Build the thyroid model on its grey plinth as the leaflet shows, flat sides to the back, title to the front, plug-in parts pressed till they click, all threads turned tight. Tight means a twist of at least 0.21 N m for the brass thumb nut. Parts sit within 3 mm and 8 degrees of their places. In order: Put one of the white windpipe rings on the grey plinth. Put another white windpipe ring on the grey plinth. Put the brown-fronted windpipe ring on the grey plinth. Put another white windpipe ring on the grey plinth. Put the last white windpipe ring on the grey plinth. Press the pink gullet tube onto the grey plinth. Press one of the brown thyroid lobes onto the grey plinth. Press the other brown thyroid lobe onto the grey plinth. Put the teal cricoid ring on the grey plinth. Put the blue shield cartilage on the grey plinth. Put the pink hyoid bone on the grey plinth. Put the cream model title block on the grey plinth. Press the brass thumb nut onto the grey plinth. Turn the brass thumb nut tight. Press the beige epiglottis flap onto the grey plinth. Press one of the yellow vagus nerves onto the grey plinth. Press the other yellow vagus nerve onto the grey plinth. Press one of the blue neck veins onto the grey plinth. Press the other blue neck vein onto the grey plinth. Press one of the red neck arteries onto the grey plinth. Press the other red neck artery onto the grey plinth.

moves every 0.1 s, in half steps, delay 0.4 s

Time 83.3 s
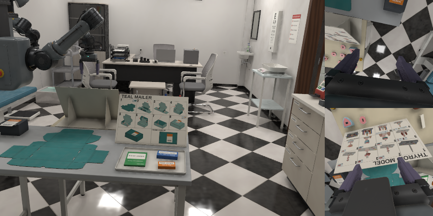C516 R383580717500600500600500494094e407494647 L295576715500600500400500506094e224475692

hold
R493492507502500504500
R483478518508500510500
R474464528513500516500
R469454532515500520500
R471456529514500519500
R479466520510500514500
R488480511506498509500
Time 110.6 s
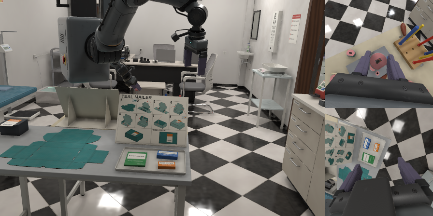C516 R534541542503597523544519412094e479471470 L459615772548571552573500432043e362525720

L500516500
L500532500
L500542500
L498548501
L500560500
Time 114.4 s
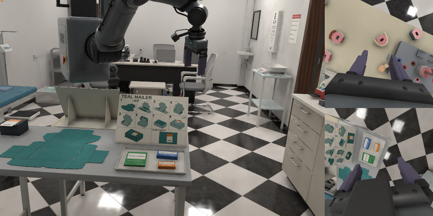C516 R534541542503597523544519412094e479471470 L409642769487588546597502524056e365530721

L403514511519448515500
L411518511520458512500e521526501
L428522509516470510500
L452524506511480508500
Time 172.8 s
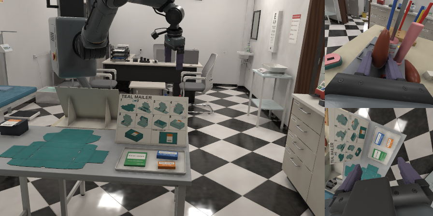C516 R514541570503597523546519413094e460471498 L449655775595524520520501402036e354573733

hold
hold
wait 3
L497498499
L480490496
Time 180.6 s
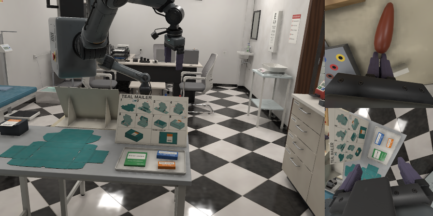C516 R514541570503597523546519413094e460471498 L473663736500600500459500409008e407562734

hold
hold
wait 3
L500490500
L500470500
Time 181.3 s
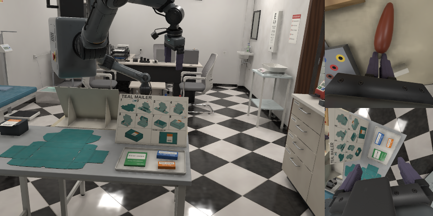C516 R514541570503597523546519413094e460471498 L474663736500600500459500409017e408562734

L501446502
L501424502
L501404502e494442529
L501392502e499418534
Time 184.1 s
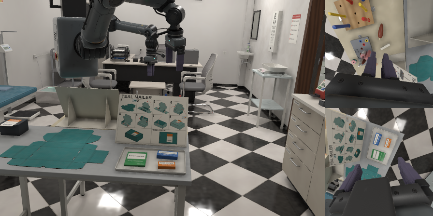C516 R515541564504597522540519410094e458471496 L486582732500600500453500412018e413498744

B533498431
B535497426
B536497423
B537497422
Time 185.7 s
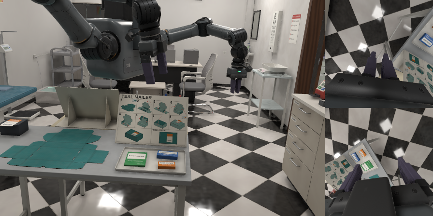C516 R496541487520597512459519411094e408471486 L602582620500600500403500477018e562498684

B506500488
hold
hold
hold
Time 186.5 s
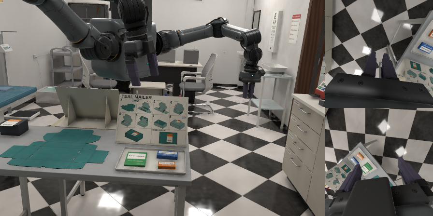C516 R489541479521597509448519416094e399471488 L610582598500600500401500489018e581498662

L498500498500498502500
L492500495498496504500
L487500493494494505500
L481502490491490509500e499502512
L475500486489486515500e497498514
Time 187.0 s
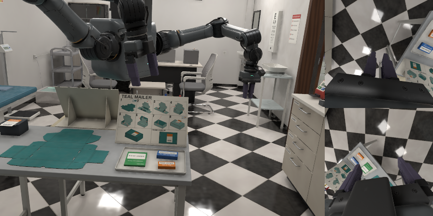C516 R489541478521597509448519416094e399471488 L610582597500600500401500489018e581498662

L469496481489482517500e497500516
L464494479486480521500e499506518
L456492476486478525500e498508522
L452488476485476531500e496506526
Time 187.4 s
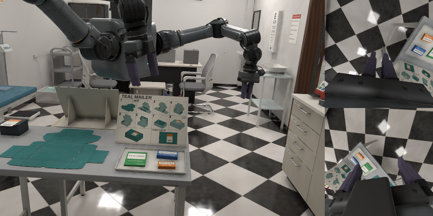C516 R489541478521597509448519416094e399471488 L607582595494600494402493483018e581499664

L446480475485476535500e496508528
L442472477485476537500e495512532
L440468479487474541500e493512534
L437466483490474545500e493516536
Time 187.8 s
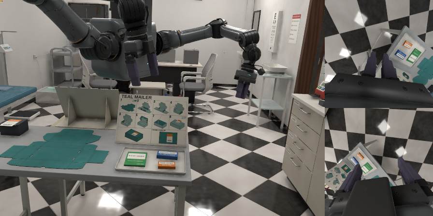C516 R489541478521597509448519416094e399471488 L598581590478596482409474469018e580500668

L441466489492474548500e491518537
L450472498494472546500e488524547
L463486505499466542500
L481510510505456537500
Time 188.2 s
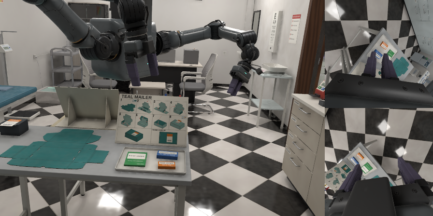C516 R489541478521597509448519416094e399471488 L585574586456584467428445457018e579502674

L500534518509446531500
L516548527512438527500
L527554536514430525500e449552580
L534552545516426527500e443548580
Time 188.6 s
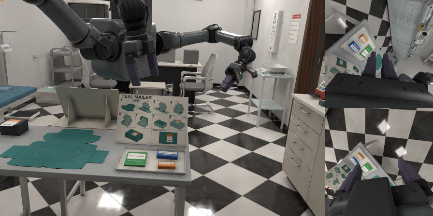C516 R489541478521597509448519416094e399471488 L575570586442566452462426444018e577508684

L540548555516422527500e433534579
L545544566516418527500
L546538580514414529500
L546530592514414527500
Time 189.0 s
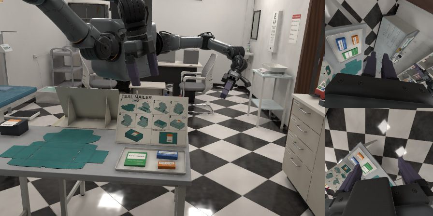C516 R489541478521597509448519416094e399471488 L578579591454561435503428430018e569520701

Re498500500 L546522604514412525500e411470559
L543512614510410523500e410450547
L541502630508406523500e408430539
L537488632507410517500e416424525
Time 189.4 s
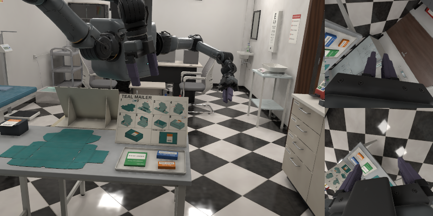C516 R489541478521597509448519416094e399471488 L589590608491564423566446447018e552524717

L532476623503414510500e423416514
L524462620502416504500e428406500
L518452618500420500500e437398485
L508450615502426496500e446396471
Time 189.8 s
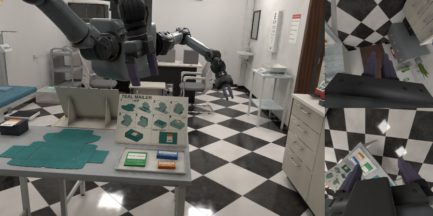C516 R489541479521597509448519416094e399471488 L598591635529571436593463501018e532514729

L482476643518430498500e455398460
L429526703553438508500e461416461
L378558733578458527500e468448473
L349554720581478541500e475474486
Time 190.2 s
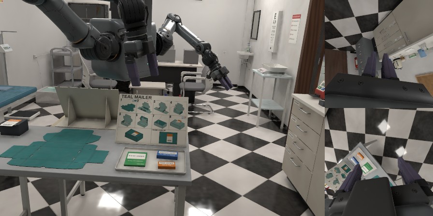C516 R489541479521597509448519416094e399471488 L604582662560573466575464556018e516493729

L335534693576490550500e483486491
L327514670569494558500e488490495
L317502647557494565500e499492494
L299502622538484573500e513490491
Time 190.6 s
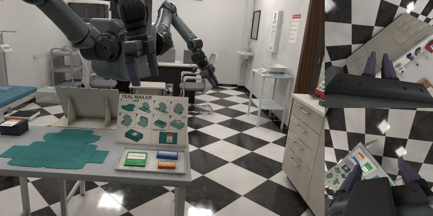C516 R489541478521597509448519416094e399471488 L585587706555580523556444561018e507475721

L300504586516470572500e531492491
L330502546499460558500e541494491
L364500519494458546500e543496496
L387496505493460538500e541502495
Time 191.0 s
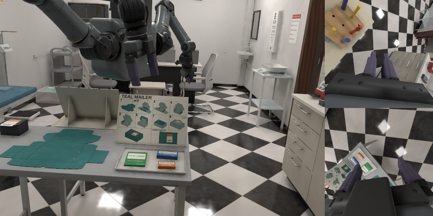C516 R489541478521597509448519416094e399471488 L547590741518576563578450538018e502472719

L402488498495460532500e535502495
L412482495498462528500e530502497
L423480490498466524500e528504498
L433478490500468522500e524502498
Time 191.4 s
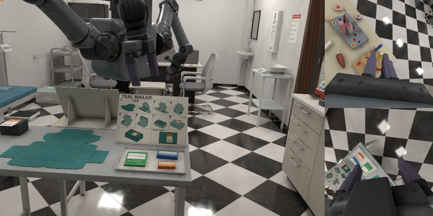C516 R489541478521597509448519416094e399471488 L513589751470573562578481560018e509470717

L445478489500472518500e520504498
L455478490501476516500e516502497
L463480491503480512500e514502497
L471482492503484510500e512502497
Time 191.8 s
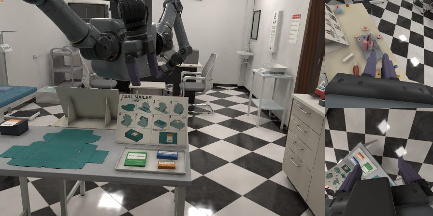C516 R489541478521597509448519416094e399471488 L494585750442565549561495579018e515469716

L478486494501488508500
L486492495501492506500
L494496498
L500498500500498500500
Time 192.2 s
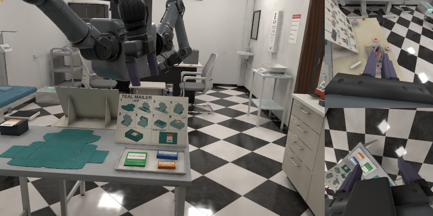C516 R489541478521597509448519416094e399471488 L485580748428557539547499588018e519470715

hold
L500500500
hold
hold
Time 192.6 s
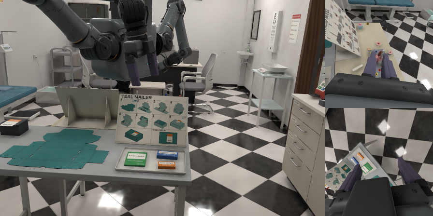C516 R489541478521597509448519416094e399471488 L482579747424554536542500591018e520470715

hold
L498500500
L498500502
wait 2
L501518488
L504540474
L505566468
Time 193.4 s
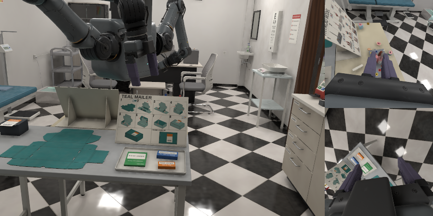C516 R489541478521597509448519416094e399471488 L482579747424555535542500591018e520470715

L505588468500500500511
L505606468
L505618468500500500530
L504620470
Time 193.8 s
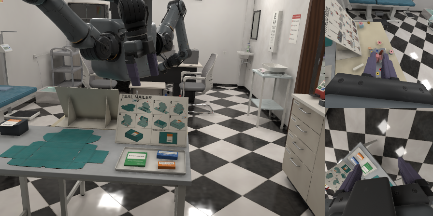C516 R489541478521597509448519416094e399471488 L482583745424555535542500591018e522473717

L504620470498500500530
L504616474
L504608476
L504592480
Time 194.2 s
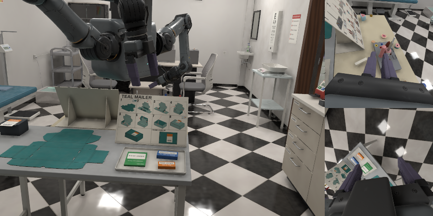C516 R489541478521597509448519416094e399471488 L483606738424554535542500591022e534496724

L501574486
L500554494
L502536498
L502518500
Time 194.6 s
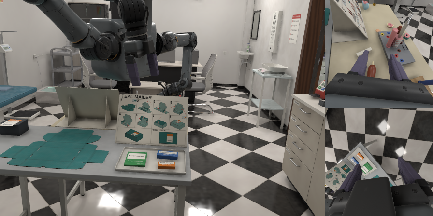C516 R489541478521597509448519416094e399471488 L484631732423554535542501591052e544522723

hold
hold
L500514500
L500532498500498498500
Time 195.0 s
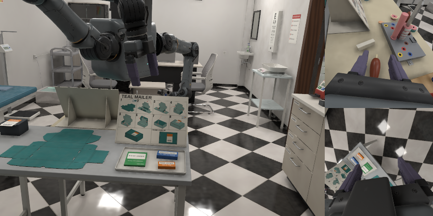C516 R489541478521597509448519416094e399471488 L484644730423554535542501591052e547535720

L500542496
L500548498502498500500
L502550498
L502546498500498500500e506540480
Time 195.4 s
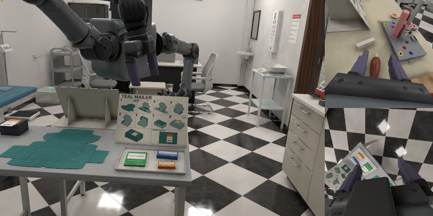C516 R489541479521597509448519416094e399471488 L484646730424555535542501591052e547537720

L500536500
L500524500500500498460
L500510500500500500460
L502502500500500500460
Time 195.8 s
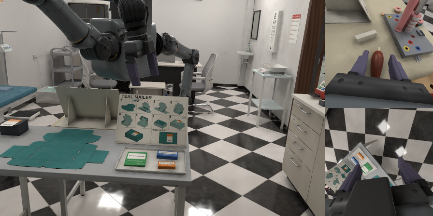C516 R489541478521597509448519416094e399471488 L485657730423554534540500592052e548546716

hold
L500500500500500500460
L498500502500500500490
L498496502500500500490
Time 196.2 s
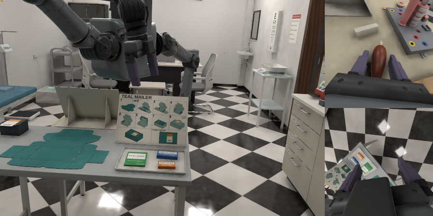C516 R489541478521597509448519416094e399471488 L484662730423554533539500592052e548551714

L500478500496502500490
L500454500492504501500
L502428500480508504500
L500410500465514507500
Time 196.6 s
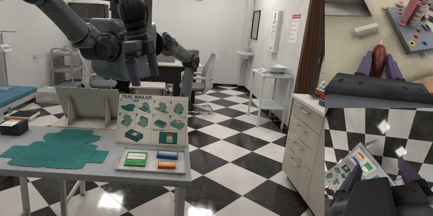C516 R489541478521597509448519416094e399471488 L485662729423555533539500592036e548551714

L500398498453520508500
L500394496445524507500
L500396496441528507500
L498404502441530507500e453378510
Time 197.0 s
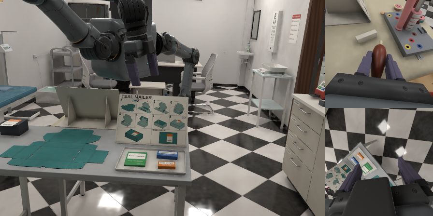C516 R489541478521597509448519416094e399471488 L485653729424556531543508590036e548541718

L490416519439530505500
L481430539440530503500
L475452558440532501500
L472470570440534499500
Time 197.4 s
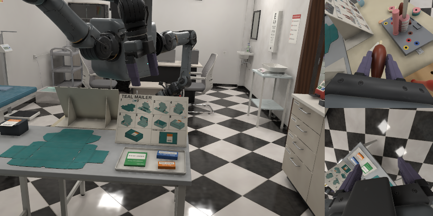C516 R489541478521597509448519416094e399471488 L485630729426563522557543570036e541513724

L470484576442534495500
L470492576442534493500
L469498578442536493500
L469504578443538491500
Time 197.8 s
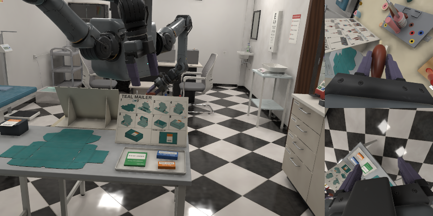C516 R489541478521597509448519416094e399471488 L481614736428568509568568528036e533492723

L467510580445536487500
L469514578447534488500
L479520554461528489500
L491526531475520490500e516562503
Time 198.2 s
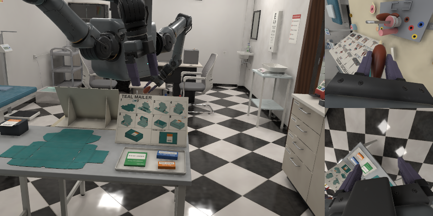C516 R489541478521597509448519416094e399471488 L475612753431572495571567478036e534493723

L496528522483514493500e528574496
L495528518482512495500
L495528516480512494500
L493540507477514492500
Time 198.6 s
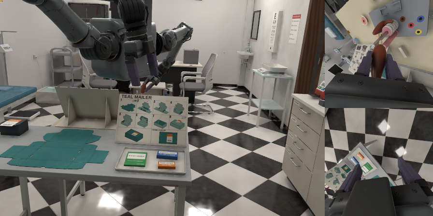C516 R489541479521597509448519416094e399471488 L469615769434574484565545439036e536508726

L496564500469518487500
L497582492465522485500
L495582490469518487500e417560513
L502574494477514488500e417544513
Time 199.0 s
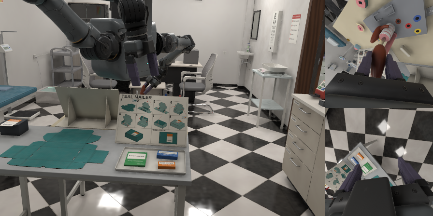C516 R489541478521597509448519416094e399471488 L468622774436574480560532426036e540528725

L502552502487510493500
L500536502494504496500
L500520500
hold
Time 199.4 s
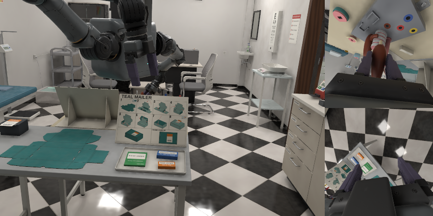C516 R489541478521597509448519416094e399471488 L467638773438573471549507413036e525548727

hold
hold
L502510500498502500500
L504518502
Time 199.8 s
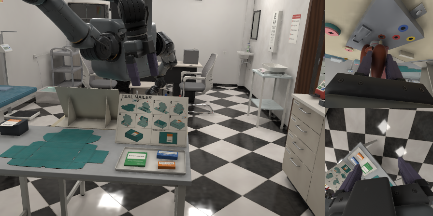C516 R489541478521597509448519416094e399471488 L467646773440573469545500411036e514553729

L500520502498502500500
L500518502
hold
L500504498
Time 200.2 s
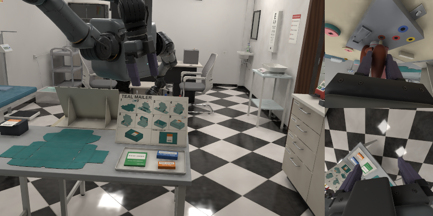C516 R489541478521597509448519416094e399471488 L468647773440573469545499411036e513554728

hold
hold
L500510502
L500520504
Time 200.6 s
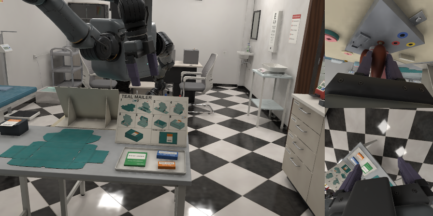C516 R489541478521597509448519416094e399471488 L468650773440573469544498410036e509556728

L498522502
L496520502
L496522500
L496520502
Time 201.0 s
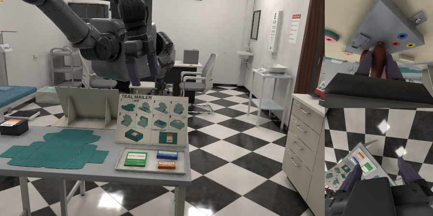C516 R489541478521597509448519416094e399471488 L468651773439573469544498410036e508557728

L498510502
L500500504
L500498504
hold
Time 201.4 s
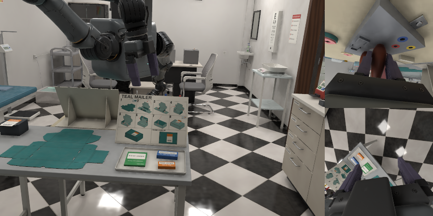C516 R489541478521597509448519416094e399471488 L468653773438572467544498410036e505558727

hold
hold
L500498504500500500514
hold
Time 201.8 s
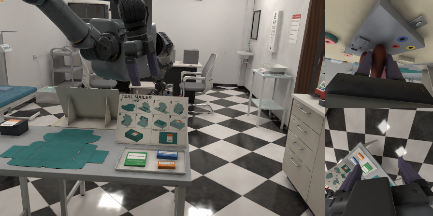C516 R489541478521597509448519416094e399471488 L468653773439573468544498410036e506557728

hold
hold
hold
hold
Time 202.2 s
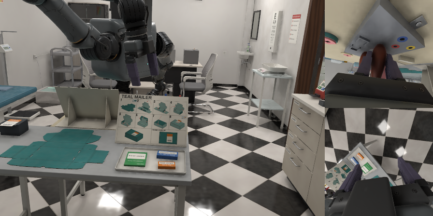C516 R489541478521597509448519416094e399471488 L468653773439573468545498411036e506557728

L500498500e498500500
L500482500e508490503
L500464500e524478506
L502442500
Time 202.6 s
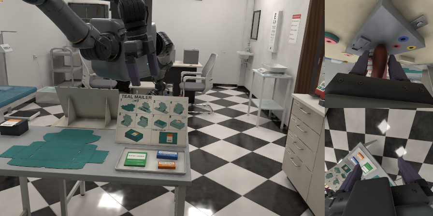C516 R489541479521597509448519416094e399471488 L468652774439573468545498410050e506557728

L502424498500500500500e580456503
L502416496502500496500e603444497
L502414494505500490500e595430494
L499412488509500485500e583414495
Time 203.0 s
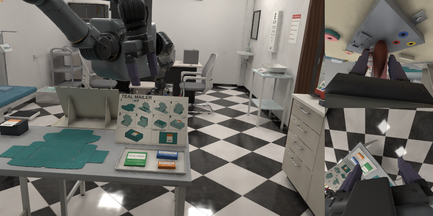C516 R489541478521597509448519416094e399471488 L468648774439573469544498410050e508555728

L498414476510500481500e569402488
L501422464510500481500e553408486
L501434460509500483500e539430485
L501448464505498486500
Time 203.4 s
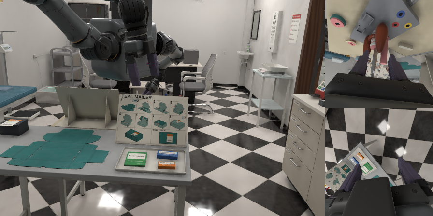C516 R489541478521597509448519416094e399471488 L468631773442576470544499410050e528543728

L498460472503498492500
L500472480502500496500
hold
hold
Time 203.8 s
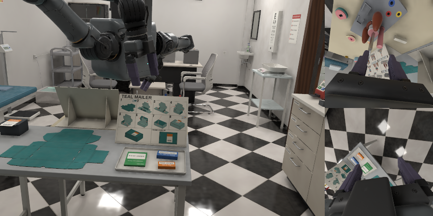C516 R489541478521597509448519416094e399471488 L468614766455586477544499410050e541523725

hold
hold
R500496500 L500496500
R500484500e500484500 L500484500e498488500
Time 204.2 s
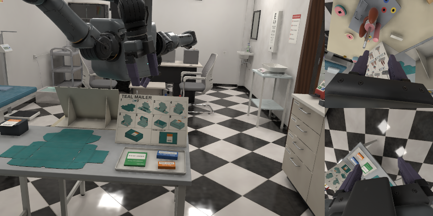C516 R489541478521597509448519416094e399471488 L468607762458588479544500410050e544518723

R500468500e500466500 L500468500e498470502
R500456500e500456500 L500456500e498458500
R500452500e500456502 L500452498e500456500
R500450500e500456504 L500450500e500456500
